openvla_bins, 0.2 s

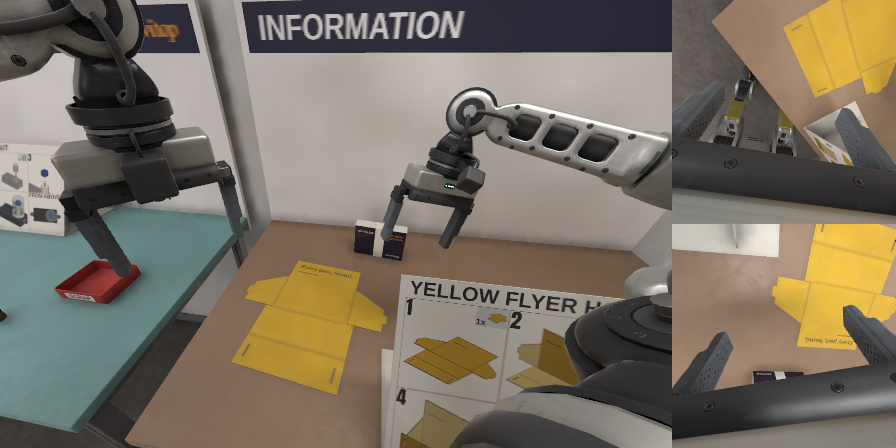R 146 23 446, -23 87 44, -96 -13 -25, 110. L -179 23 291, 0 83 56, 83 -32 46, 110. Base. Camera 515, 0 -83 -56

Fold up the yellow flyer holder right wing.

110 142 149 115 147 146 255 128 128 128 128 128 128 255 128 128 128
